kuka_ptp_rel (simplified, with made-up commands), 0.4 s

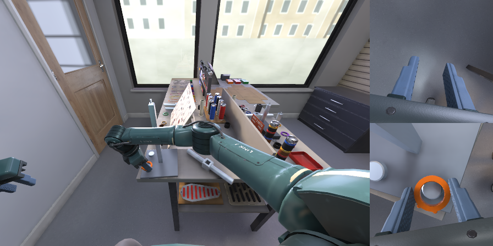R joints 76 -1 -88 62 -115 101 142, 511 -12 56, 5 -33 -94, -98 -18 1, 46. L joints 94 70 -96 107 -103 73 46, 497 355 154, 34 3 -94, 11 -99 1, 34. Torso joints 359. Base. Head -22 34. Camera 111 -34 526, 77 -32 -56, -38 -92 0

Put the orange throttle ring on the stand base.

R: PTP_REL {A1 -0.03, A2 -0.43, A3 -0.02, A4 -0.91, A5 -0.11, A6 -0.23, A7 -0.43}
R: GRIP(36.1)
